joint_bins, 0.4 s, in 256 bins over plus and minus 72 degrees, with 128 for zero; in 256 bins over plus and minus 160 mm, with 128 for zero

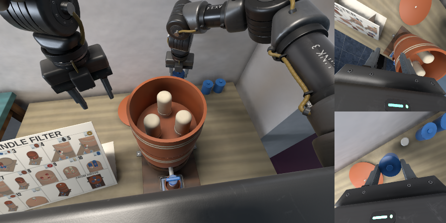R joints 96 6 -120 67 -62 5 -12, 658 -134 182, 20 -5 -98, -25 -97 0, 55. L joints 144 15 -125 131 -43 29 -137, 380 131 402, 0 0 -100, 36 -93 0, 54. Torso joints 735. Base. Head -7 57. Camera 119 -9 717, 54 -7 -84, -13 -99 0

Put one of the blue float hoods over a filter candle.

147 130 134 139 116 139 133 120 128 128 128 128 128 128 128 126 129 128 128 128 128 128
